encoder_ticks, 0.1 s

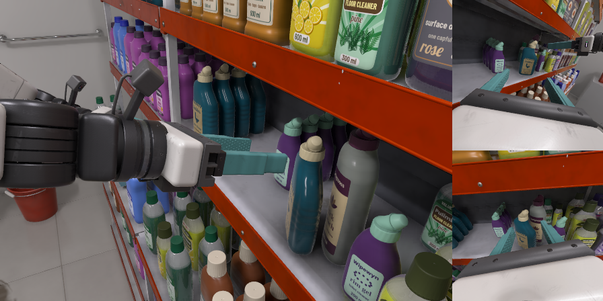R joints 17 -1 54 121 68 -25 104, 602 91 211, 92 27 -29, 32 -94 15, 66. L joints 33 -3 -26 133 81 82 42, 460 310 131, 84 -54 -10, -54 -84 0, 90. Camera 467 -283 431, 21 85 -48, 97 -23 2
2240,2039,2668,3426,2824,1768,3235,66,2420,2016,1755,3562,2967,2985,2528,90

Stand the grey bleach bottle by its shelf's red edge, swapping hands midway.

2203,2106,2695,3420,2773,1603,3307,66,2419,2018,1756,3562,2968,2983,2526,90
